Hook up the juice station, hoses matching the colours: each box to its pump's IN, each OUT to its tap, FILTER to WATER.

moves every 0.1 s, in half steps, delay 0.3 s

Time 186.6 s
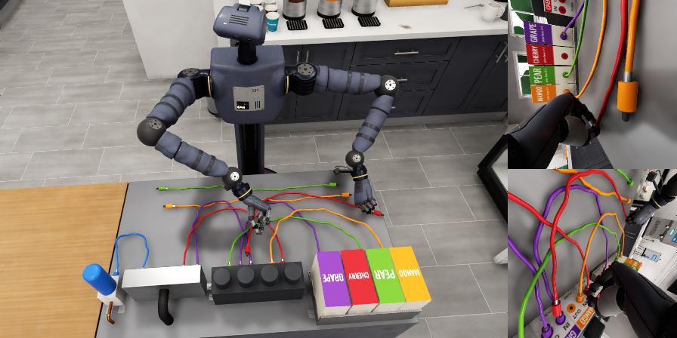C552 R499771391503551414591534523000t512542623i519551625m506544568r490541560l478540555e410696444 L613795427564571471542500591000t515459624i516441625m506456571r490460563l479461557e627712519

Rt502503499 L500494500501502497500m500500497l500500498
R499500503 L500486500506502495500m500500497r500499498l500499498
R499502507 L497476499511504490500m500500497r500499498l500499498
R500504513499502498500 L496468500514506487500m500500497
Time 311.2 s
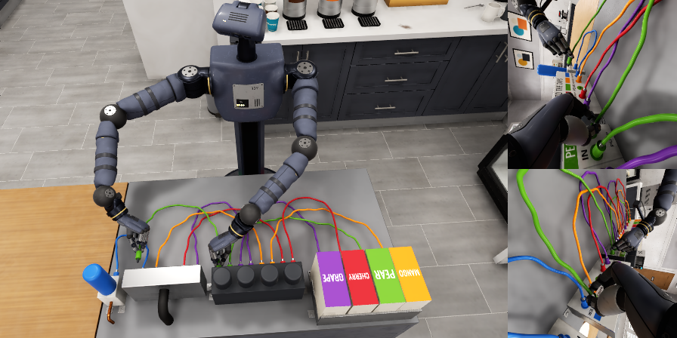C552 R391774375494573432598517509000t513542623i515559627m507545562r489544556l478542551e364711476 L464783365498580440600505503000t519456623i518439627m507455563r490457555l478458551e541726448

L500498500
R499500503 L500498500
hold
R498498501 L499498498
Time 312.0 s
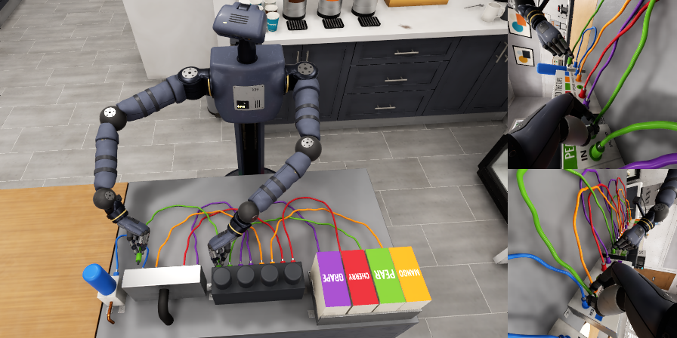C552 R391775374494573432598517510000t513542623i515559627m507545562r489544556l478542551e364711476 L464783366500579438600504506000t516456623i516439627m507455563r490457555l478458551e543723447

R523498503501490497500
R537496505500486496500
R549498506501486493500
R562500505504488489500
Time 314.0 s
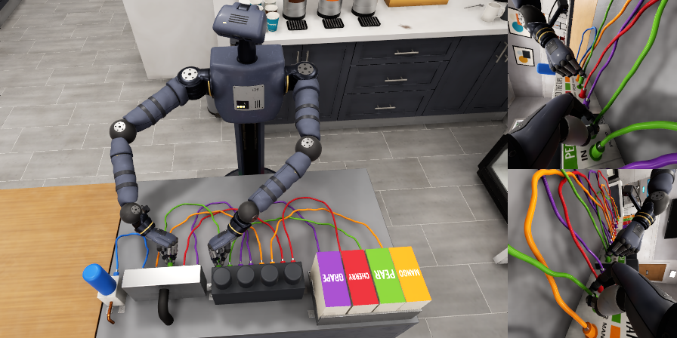C552 R417785369504579439600500507000t513541623i516558627m507545562r489544556l478542551e373718466 L464783366500579438600504506000t516456623i516439627m507455563r490457555l478458551e543723447

R501498493
R502498490
R502498490
R505498491
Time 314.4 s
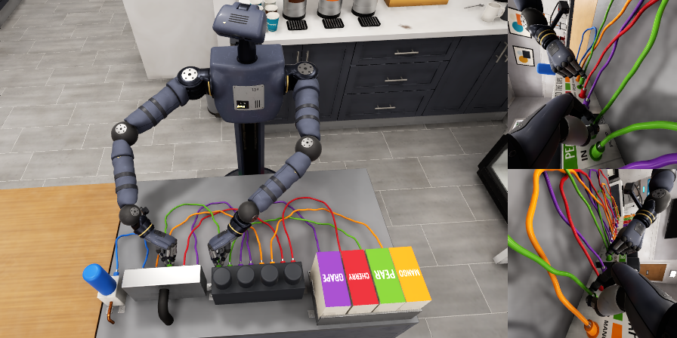C552 R417785367504579438600500507000t513541623i516558627m507545562r489544556l478542551e374721465 L464783366500579438600504506000t516456623i516439627m507455563r490457555l478458551e543723447

R505496491t505521491i506472488l500499500
Rt505525489i506468485
R502496495t506529486i507464482
Rt506533483i508461478
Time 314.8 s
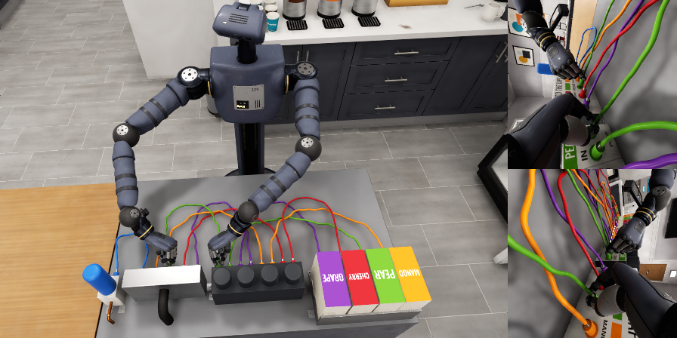C552 R417785366504579439600500507000t513541623i516558627m507545562r489544556l478542551e376721464 L464783366501579438600504506000t516456623i516439627m507455563r490457555l478458551e543723447

Rt507536479i509458474
R502498495t507540476i509455470
R506496489t508540476
R507496481
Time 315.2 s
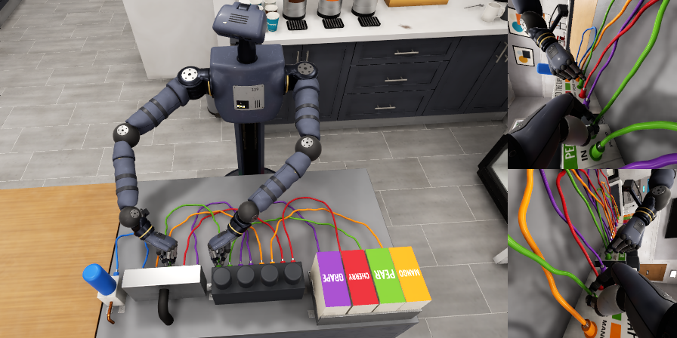C552 R417785366504579439600500507000t514541624i516557627m507545562r489544556l478542551e376721464 L464783366500579438600504506000t516456623i516439627m507455563r490457555l478458551e543723447

R505498473
R504498465
R503498463
R501500464
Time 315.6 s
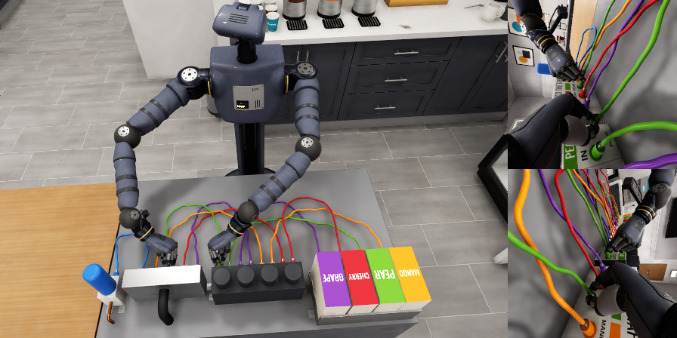C552 R418785364504579439600500507000t514541623i517557626m507545563r489544556l478542551e377721463 L464783366501579438600504506000t516456623i516439627m507455563r490457555l478458551e543723447

R497498464
R497498466 L499502498
R497498466
R497498466496504500500i508459473
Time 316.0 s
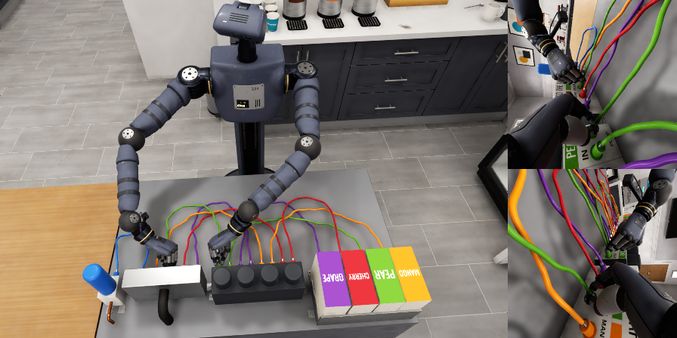C552 R418785363505580440600500508000t517541624i518554625m507545563r489544556l478542551e381723460 L464783367501578438600504507000t515456623i515439627m507455563r490457555l478458551e543723447

hold
R498496468
R498498477
R498498490 L498504496
R499500498
R501500502 L501502497
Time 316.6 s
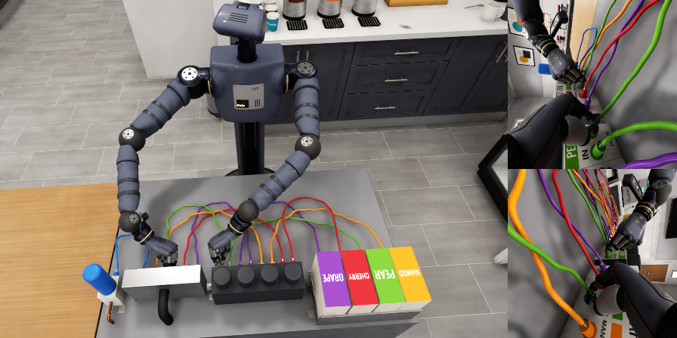C552 R418785363505580440600500508000t518541624i518554625m507545563r489544556l478542551e381723459 L464783367501578438600504507000t515456623i515439627m507455563r490457555l478458551e543723447

R501500502
R501498502 L501502497
Rt503533481i507465479
Rt502526487i506471485m500501499r500500499l501501499 L501502497500500500500
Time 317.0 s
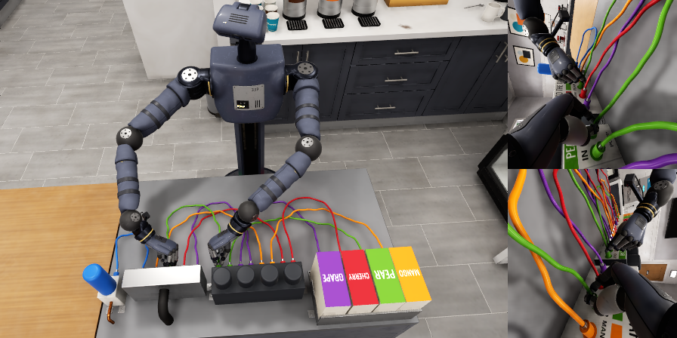C552 R419786363504579439600500507000t517542624i517554625m507545563r489544556l478542551e379723461 L464783366500579438600505506000t515456623i515439627m507455563r490457555l478458551e544722447

Rt502528486i506469484
Rt503532482i507466480l501500500
Rt504536479i508463476m500499501 L500500500
hold
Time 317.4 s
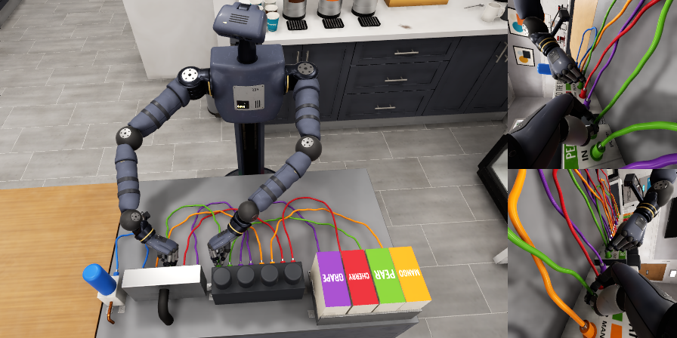C552 R419785363504579439600500507000t517541624i517554625m507545562r490544556l478542551e379723462 L464783366500579438600505506000t515456623i515439627m507455563r490457555l478458551e543722447

hold
Ri508463477
hold
hold
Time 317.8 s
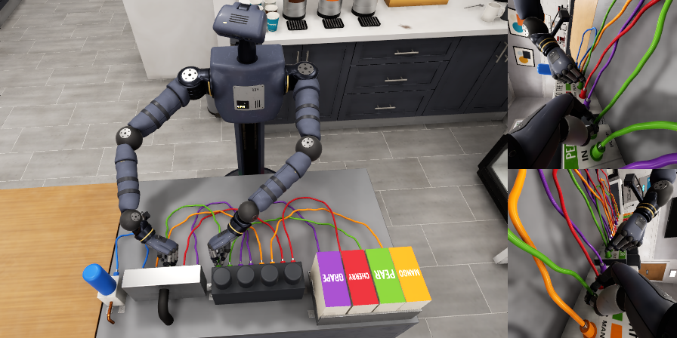C552 R418785363504579439600500506000t516542623i517553625m507545563r490544555l478542550e378723462 L464783366500579438600504506000t515456623i515439627m507455563r490457555l478458551e544722447

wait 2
Lt506463477
Rt504531483i507467481m500500501r500499501l500500501 L500500500t505468481i509544475m500500501r500500501l500500501
Rt501515493i503484492m500500502r500497503l501499503 Lt503486493i505526489m500502504r500500503l501502503
R500500504t499496500i500503499m500499506r501496507l501498507 Lt500506500i501506497m499501506r500501506l501502507
Rt498490501i498509500m500499510r500498509l501498507 L502500499t500512502i500499499m499501509r500502505l501502507
Rt499489501i498511501m500499508 Lt500511501i500497499r500501504
Ri498508501m500499504l500499502 Lt500509501m500500505l500500502
Rt500498500i499502500m500500502l500500501 Lt500503500i500498499r500500502l500500502
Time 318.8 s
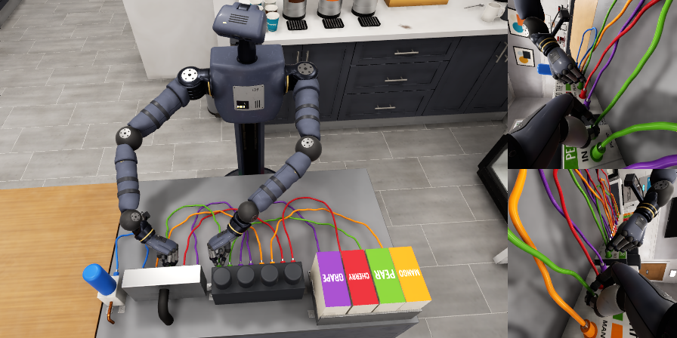C552 R418786363504579439600500506000t516540623i517554624m507544567r490540561l479540555e378723462 L463783366500579438600505506000t515461623i516441626m506456568r490458560l479460556e543722447

Rr500500501l500500501 Lt500499500i500499500r500500502l500500501
R499498498i500499500
R500494500 L500496500r500501501
R501486502500500504500 L499488503500500496500i500501500r500501501
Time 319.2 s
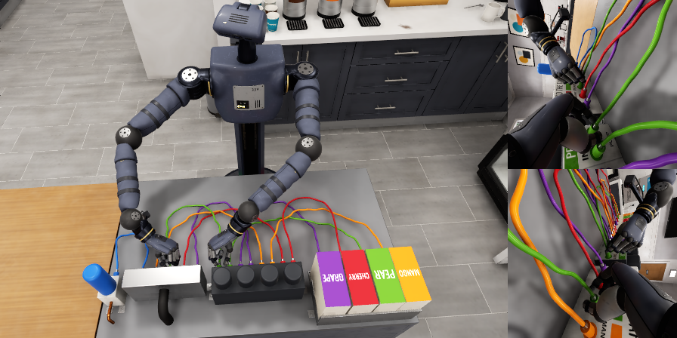C552 R418785364504579439600500506007t515531624i515563625m507543574r490540565l479539559e378723462 L464783366500579438600505506008t515470624i516438625m506456574r490458563l479461559e543723447

R503480505500500509500 L498480505500500491500r500501501
R502466514500500513500 L499468516500500487500
R501450530499502516500 L503454530501498484500r500500501
R498438554498504514500 L513444551499496487500
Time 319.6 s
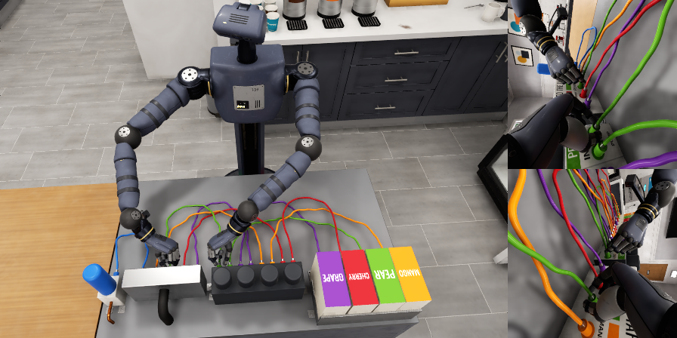C552 R418784364502579438600502507006t515531624i515562625m507543574r490540566l478539559e378722462 L464782366502579438600502506007t515469624i516438625m506456574r490459565l479461560e543722447

R498436576496504511500e444440559 L522444576497494493500
R496442588496506506500e445448572 L533450591497494497500
R497452589496508502500e450462574 L539458594496492502500
R497464589496508500500e456474576 L545466594495490504500
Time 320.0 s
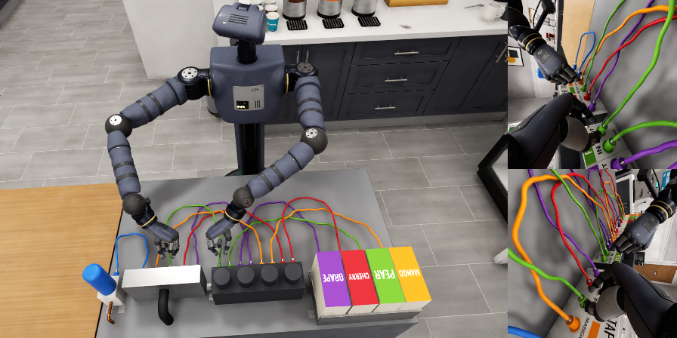C552 R418773372493578437599512505006t515531624i515562625m507543574r490540566l478539559e371712467 L466772374511578438599493508006t515469624i516438625m506456574r490460566l479461560e547711446

R496470588495510503500 L551470591495490504500
R497472585494512505500 L556472589495488503500
R497476585494512507500 L560478587494486501500
R497480574495512503500 L562482577493486499500
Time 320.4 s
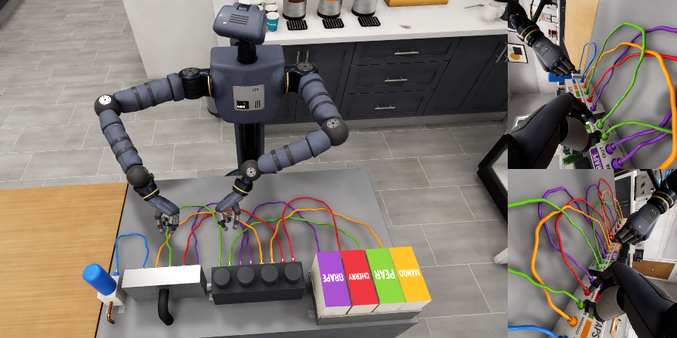C552 R417763391488575435599515498006t515531624i515562625m507543574r490540566l478539559e360703483 L474763394513575435599495514006t515469624i516438625m506456574r490460566l479461560e563702448

R496486559494512496500 L562488564495488498500
R497492537494508487500 L548494542496490500500
R497498517494504478500 L526498519497494503500
R497500503496502478500 L509502505
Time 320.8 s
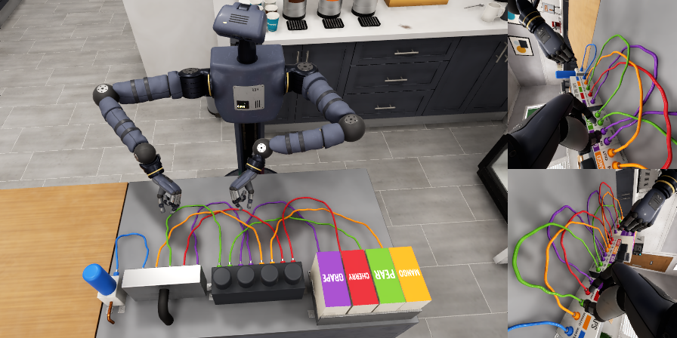C552 R416758407480571432598517489006t515531624i515562625m507543574r490540566l478539559e353704499 L487758411519572433597497523006t515469624i516438625m506456574r490460566l479461560e578703453

R496502500499500483500 L502502499499500503500
R497500499498500492500
L502500499501500502500
hold
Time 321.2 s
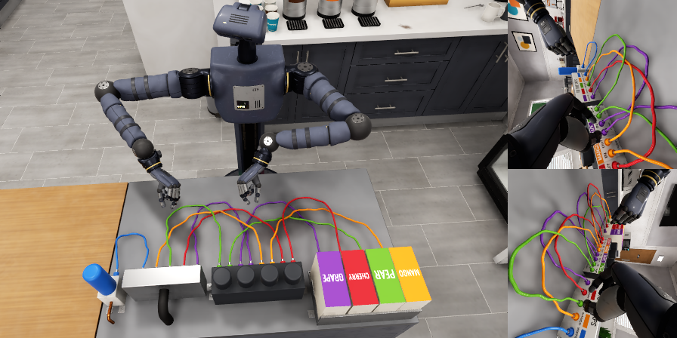C552 R415757411488571430599503485006t515531624i515562625m507543574r490540566l478539559e351707508 L492757416520570432596499526006t515469624i516438625m506456574r490460566l479461560e585704456

hold
hold
hold
hold
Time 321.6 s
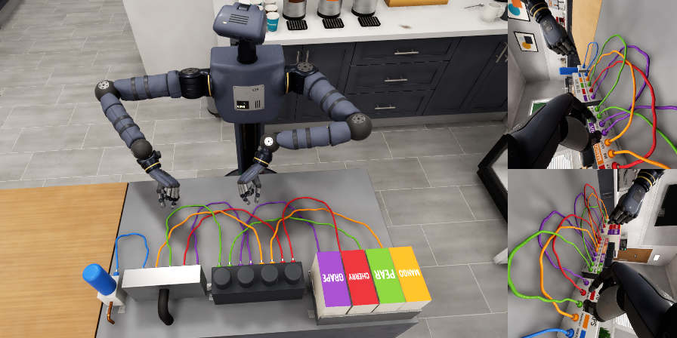C552 R415757411489571430599500485006t515531624i515562625m507543574r490540566l478539559e351707509 L492757415519571432596500526006t515469624i516438625m506456574r490460566l479461560e585705456

hold
hold
hold
hold
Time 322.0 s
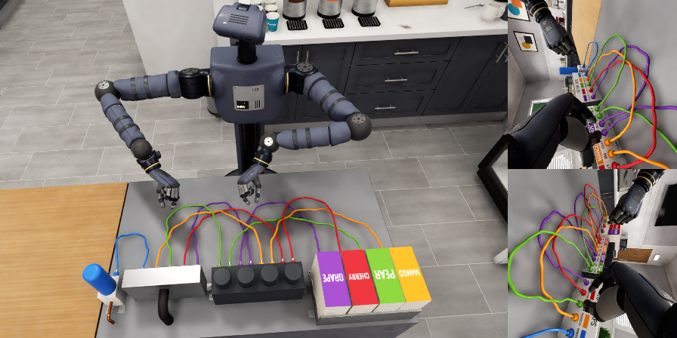C552 R415757411489571430599500485006t515531624i515562625m507543574r490540566l478539559e351707509 L492758415519571432596500526006t515469624i516438625m506456574r490460566l479461560e585705456

hold
hold
hold
hold
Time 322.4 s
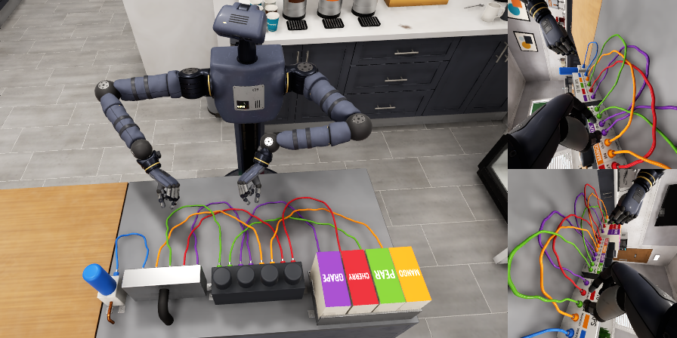C552 R415757411489571430599501485006t515531624i515562625m507543574r490540566l478539559e351707509 L492758415519571432596500526006t515469624i516438625m506456574r490460566l479461560e585705456

done
